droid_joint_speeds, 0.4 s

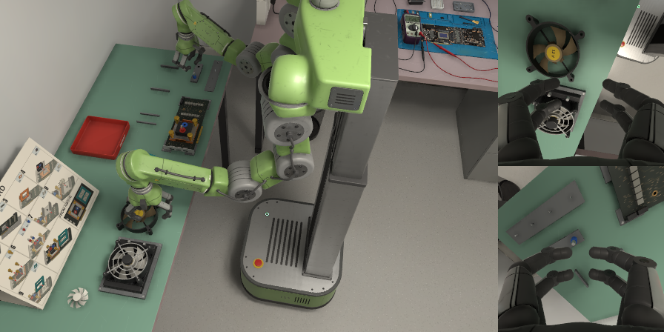R joints 24 10 36 64 130 135 44, 528 -399 89, 5 -3 -100, 48 88 0, 22, tips 19 -19 131, 18 19 130, -18 19 130, -18 -19 130. L joints 15 -10 49 80 105 165 104, 458 298 115, 0 0 -100, -97 -24 0, 61, tips 18 38 141, 18 -38 140, -18 -39 140, -18 39 140. Torso joints 743. Base. Camera 43 892 1295, 11 -57 -82, -98 -18 0

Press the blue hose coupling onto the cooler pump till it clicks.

[0.08, 0.18, -0.35, -0.07, 0.24, -0.41, 0.52, 0.83, 0.000, 0.000, 0.000, 0.000, 0.000, 0.000, 0.000, 0.000, 0.000, 0.000, 0.000, 0.000, 0.00, 0.00, 0.00, 0.00, 0.00, 0.00, 0.00, 0.51, 0.000, 0.000, 0.000, 0.000, 0.000, 0.000, 0.000, 0.000, 0.000, 0.000, 0.000, 0.000, 0.000, 0.000, 0.000, 0.000]
